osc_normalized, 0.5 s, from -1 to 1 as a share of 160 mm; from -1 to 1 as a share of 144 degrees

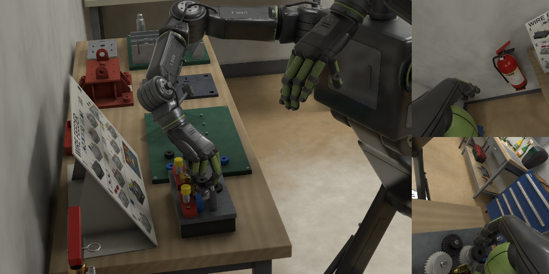R 466 -87 967, 2 1 -100, -45 90 0, 27, tips 15 26 124, 23 67 125, 7 69 125, -10 43 56, -22 42 51. L 403 210 1278, 0 0 -100, -100 0 0, 96, tips 15 12 123, 21 -106 124, 4 -106 125, -13 -107 122, -28 -104 102. Base. Camera 1109 1028 1766, -45 -76 -47, -85 53 -4

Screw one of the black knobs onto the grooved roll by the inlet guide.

[0.013, 0.004, 0.001, -0.003, -0.002, 0.421, 0.39, 0.001, -0.012, 0.000, 0.000, 0.014, 0.001, 0.000, 0.000, 0.000, 0.002, -0.014, 0.032, 0.003, -0.011, 0.024, -0.001, 0.007, -0.001, 0.000, 0.000, 0.000, -1.00, 0.000, 0.000, 0.000, 0.000, 0.000, 0.000, 0.000, 0.000, 0.000, 0.000, 0.000, 0.000, 0.000, 0.000, 0.000, 0.000, 0.000, 0.000]
